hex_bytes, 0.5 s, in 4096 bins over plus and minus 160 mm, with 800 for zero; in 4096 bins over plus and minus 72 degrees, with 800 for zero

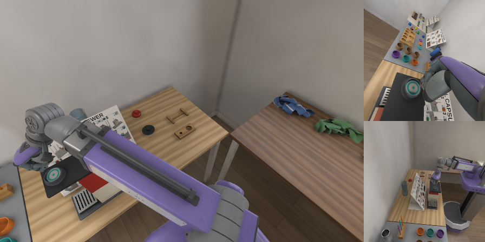R -457 538 263, -1 100 2, -95 0 -32, 0, tips 24 49 82, 17 55 121, 6 38 89, -10 34 85, -22 34 77. Base. Camera 894, 0 75 66, 100 0 0

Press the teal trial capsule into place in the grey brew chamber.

7837537FD7B581B803FFF7F27D27FA8077DD7ED7FC7ED7E68087E27B480C7EC7C5800800800
